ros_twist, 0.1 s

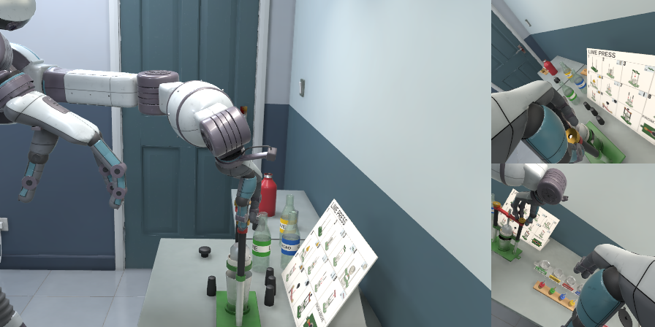R 432 -543 445, 0 0 -100, 100 0 0, 119, tips 21 -14 152, 30 130 154, 6 130 155. L 738 -239 292, 0 -2 -100, -31 -95 2, 33, tips 21 -31 153, 30 -85 154, 6 -84 154. Base. Camera 658 -1318 702, 7 97 -25, 100 -6 4

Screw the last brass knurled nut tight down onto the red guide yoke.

right_twist: {linear: {x: 0.000, y: 0.000, z: 0.000}, angular: {x: 0.00, y: 0.00, z: 0.00}}
right_gripper: {position: 0.119}
right_thumb: {thumb_x: 0.000, thumb_y: 0.000, thumb_z: 0.000}
right_index: {index_x: 0.000, index_y: 0.000, index_z: 0.000}
right_middle: {middle_x: 0.000, middle_y: 0.000, middle_z: 0.000}
left_twist: {linear: {x: 0.005, y: 0.002, z: -0.004}, angular: {x: 0.01, y: -0.01, z: 0.80}}
left_gripper: {position: 0.025}
left_thumb: {thumb_x: 0.000, thumb_y: 0.000, thumb_z: 0.000}
left_index: {index_x: 0.000, index_y: 0.019, index_z: 0.000}
left_middle: {middle_x: 0.000, middle_y: 0.011, middle_z: 0.000}
cmd_vel: {linear: {x: 0.000, y: 0.000}, angular: {z: 0.00}}
